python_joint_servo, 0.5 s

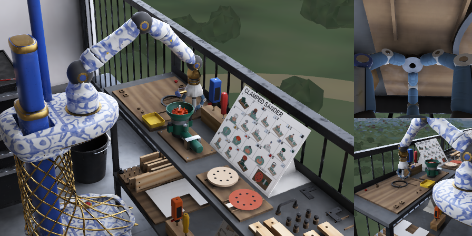R joints 7 50 -3 88 4 42 -75, 576 -85 13, 0 0 -100, 45 89 0, 28, tips 0 -23 132, 19 11 132, -19 11 132. Torso joints 515. Base. Camera -596 -2048 1298, 42 76 -50, 88 -48 0
arm.servo_j([0.125, 0.877, -0.059, 1.541, 0.074, 0.730, -1.318])
arm.gripper.move(0.028)
arm.move_thumb(0.000, -0.023, 0.132)
arm.move_index(0.019, 0.011, 0.132)
arm.move_middle(-0.019, 0.011, 0.132)
torso.move(0.515)
base.move(0.000, 0.000, 0.000)

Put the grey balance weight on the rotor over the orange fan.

arm.servo_j([0.125, 0.842, -0.059, 1.544, 0.070, 0.761, -1.315])
arm.gripper.move(0.014)
arm.move_thumb(0.000, -0.020, 0.131)
arm.move_index(0.015, 0.009, 0.130)
arm.move_middle(-0.014, 0.009, 0.130)
